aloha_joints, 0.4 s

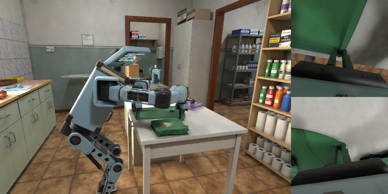R joints 118 36 -89 84 87 -88 48, 590 -214 834, 1 0 -100, 1 -100 0, 16. L joints 119 -11 -93 107 -94 89 -61, 276 -127 834, 1 0 -100, 0 -100 0, 18. Torso joints 338. Base. Camera 61 -1279 1291, 22 94 -25, 97 -23 1
[2.070, -0.198, -1.621, 1.876, -1.649, 1.553, -1.064, 0.16, 2.056, 0.630, -1.547, 1.473, 1.512, -1.541, 0.838, 0.14, 0.338, 0.000, 0.000, 0.000]

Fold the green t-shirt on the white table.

[2.067, -0.189, -1.627, 1.885, -1.654, 1.550, -1.063, 0.10, 2.050, 0.624, -1.548, 1.469, 1.513, -1.539, 0.832, 0.09, 0.338, 0.000, 0.000, 0.000]
